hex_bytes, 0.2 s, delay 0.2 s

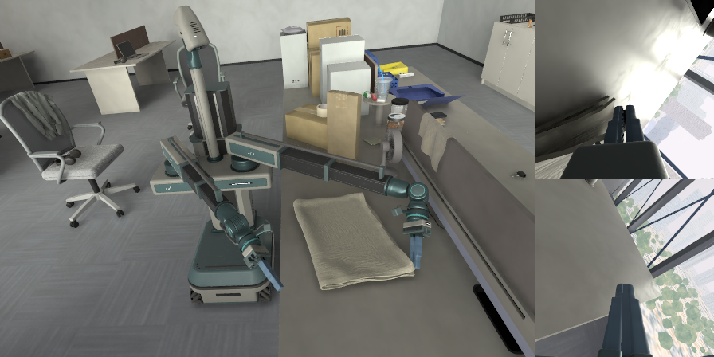R -48 746 614, 52 30 -80, -48 -67 -56, 0. L 378 806 708, -27 55 -79, 46 -65 -61, 3. Camera 848, -6 53 85, 99 10 0

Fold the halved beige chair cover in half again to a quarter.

800800800800800800FF28067EE8128107F8947FCC
